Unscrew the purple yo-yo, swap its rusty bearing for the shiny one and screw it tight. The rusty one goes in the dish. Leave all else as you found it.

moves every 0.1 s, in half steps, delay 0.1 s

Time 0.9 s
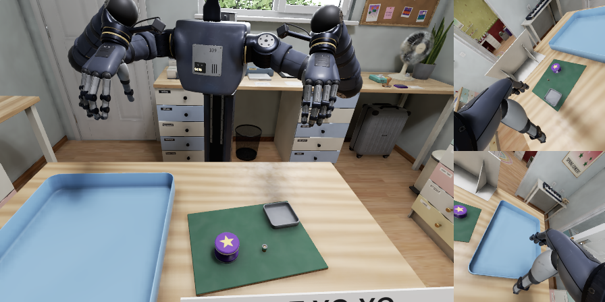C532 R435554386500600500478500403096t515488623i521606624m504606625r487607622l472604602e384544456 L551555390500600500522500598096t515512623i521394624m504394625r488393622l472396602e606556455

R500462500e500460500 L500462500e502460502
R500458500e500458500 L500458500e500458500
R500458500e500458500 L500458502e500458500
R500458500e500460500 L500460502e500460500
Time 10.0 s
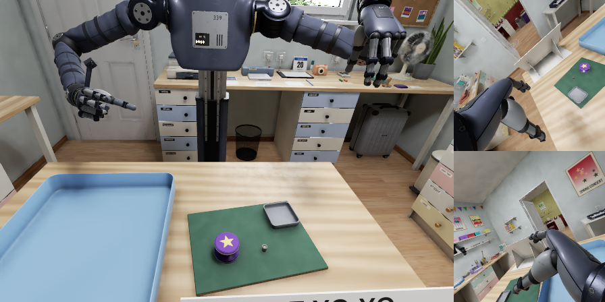C532 R433558392596517476486456411096t515488623i524605624m506606625r490540566l479539560e352541489 L574532385500600500502500600095t515508624i524400626m506396626r490460566l479461560e616529461

L429560450500506500500t500485502i500508501m500508500r500499498l500500498
L426564449500508500500t500498501i500499500m500501500r500499500l500499500
L424566448498510499500t500506499i500495499r500500501
L424566448498508499500l500500501
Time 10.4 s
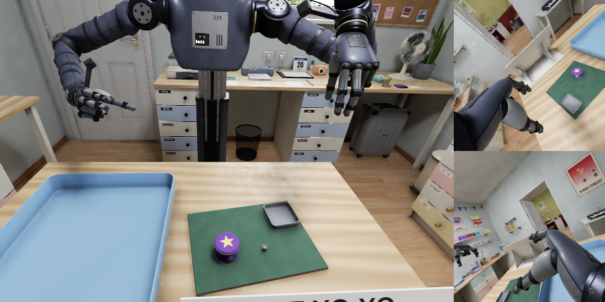C532 R433559392596517476485457411096t515488623i524605624m506606625r490540566l479539560e352541489 L558546374500600501508499600083t515500626i524402627m506401626r490459565l479461559e608538451

L424564448500508500500
L424564448499508502500
L426566449497508501500
L426566449498508499500
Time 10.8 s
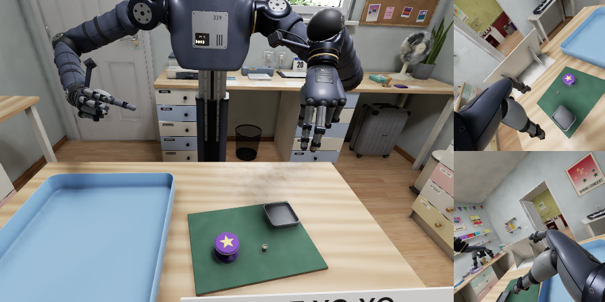C532 R433559392596517476485457411096t515488623i524605624m506606625r490540566l479539560e352541489 L541560362500600501514499599092t515508624i523402627m506399626r490460566l479461560e596546440

L426566449498508499500
L424566448497508501500
L424566448499508502500
L426566449500508500500
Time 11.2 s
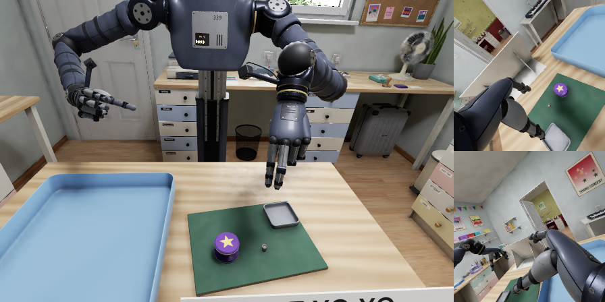C532 R433558392596517476485456411096t515488623i524605624m506606625r490540566l479539560e352541489 L524575350500600500520500598092t515508624i523402627m506399626r490460566l479461560e581552433

L427566447498508499500
L427566447497508501500
L437566458497506501500
L458570470497504501500
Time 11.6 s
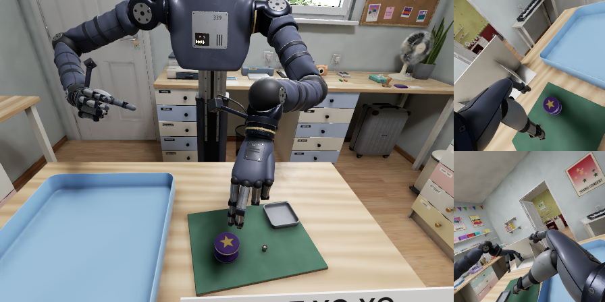C532 R433559392596517476485457411096t515488623i524605624m506606625r490540566l479539560e352541489 L508590339500600501527499596092t515508624i523402627m506399626r490460566l479461560e565555426

L479564483
L496550494
L503532499
L502516501500500500500
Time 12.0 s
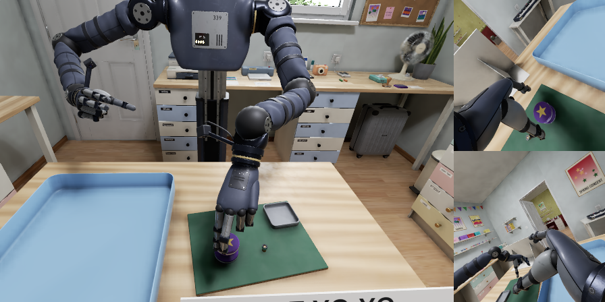C532 R433559392596517476485457411096t515488623i524605624m506606625r490540566l479539560e352541489 L503603336500600500528500596092t515508624i523402627m506399626r490460566l479461560e556557425

hold
hold
hold
hold
L502516501t500495500i500499499m500504500
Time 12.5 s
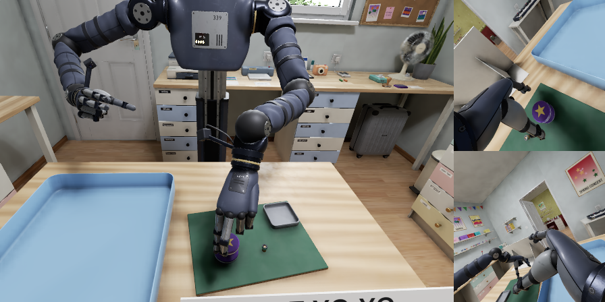C532 R433559392596517476485456411096t515488623i524605624m506606625r490540566l479539560e352541489 L503604336500600500528500596092t515508624i523402627m506399626r490460566l479461560e556558425

L499534502i500499499
L499544502i500498499m500504500
L499544502t500496500m500504500
L501538503t500496500i501496498m500505500
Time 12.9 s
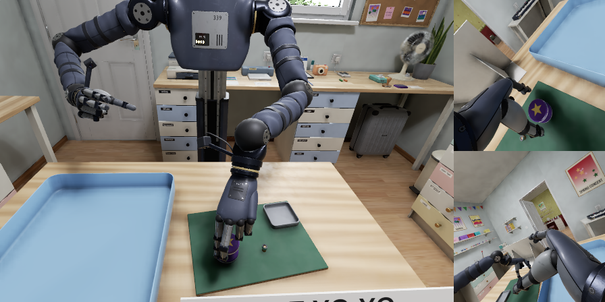C532 R433558392596517476485456411096t515488623i524605624m506606625r490540566l479539560e352541489 L503610336500600500528500596084t515503625i523405627m506403626r490460566l479461560e554559426

L502526501t500495500i501494498
L500512500t500496500i501491498m500505500
Lt500496500m500505500
Lt500496500m500505500
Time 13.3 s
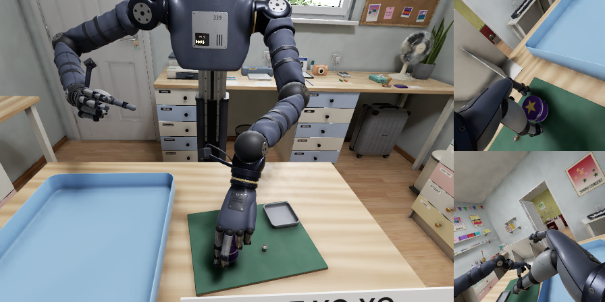C532 R433558392596517476485456411096t515488623i524605624m506606625r490540566l479539560e352541489 L503616336500600500528500596077t515498625i524403627m506408626r490460566l479461560e553561427

Lt500496500m501505500
Lt500496500m501505500
Lt500496500m500505500
Lt500496500m500505500
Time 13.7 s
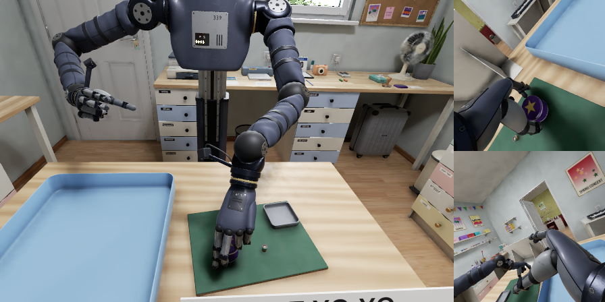C532 R433558392596517476485456411096t515488623i524605624m506606625r490540566l479539560e352541489 L503616336500600500528500596072t515493625i524398626m507415626r490460566l479461560e553561427

Lt500497500m500505500
Lt500497500m500505500
Lt500497500m500505500
Lt500497500m500505500
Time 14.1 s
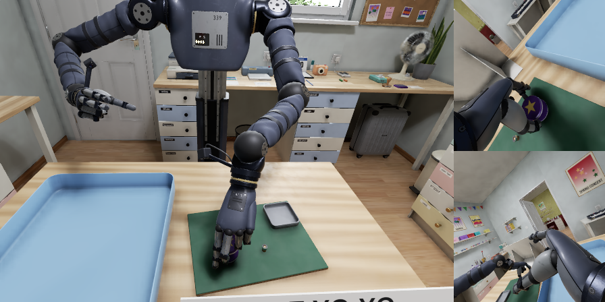C532 R433558392596517476485456411096t515488623i524605624m506606625r490540566l479539560e352541489 L503616336500600500528500596065t515489625i524398626m506421626r490460566l479461560e553561427

Lt500501500i500499500m500501500
Lt500487499i499506502m500507498r500500499l500500499
Lt501472495i499513503m499513496r500500497l501500497
Lt502463490i499518503m499518494
Lt502467491i499514502m499520493r500500497l501499497
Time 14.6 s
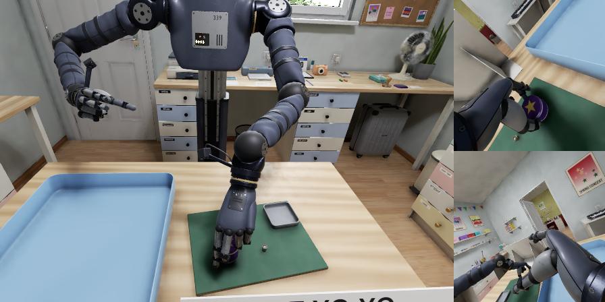C532 R433558392596517476485456411096t515488623i524605624m506606625r490540566l479539560e352541489 L503616336500600500528500596058t516485625i523403627m506422626r490460565l479461559e553561427

Lt501469491i499511500m500526492r500500497l501499497
Li500507499m500530491
Lt499471491r500500497l500500498
Lt499470491r500499497l500500498
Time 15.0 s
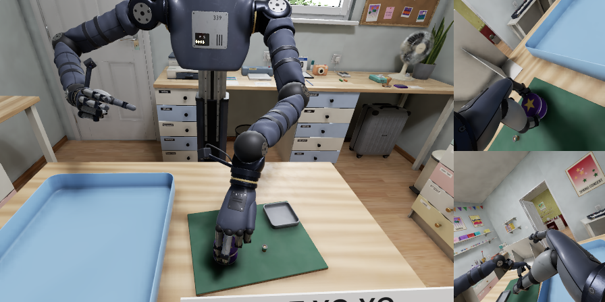C532 R433558392596517476485456411096t515488623i524605624m506606625r490540566l479539560e352541489 L503616336500600500528500596048t518481624i523417628m505419626r490460561l479460555e553561427

hold
Rt500504501i500496501m500496500 Lt498469491i500504500m501528491r500499498l500499498
R506498500499500497500t500505501i500495501m500498500l500500499
R513496501498500495500t500515504i499490503m500493501r500500498l500500498
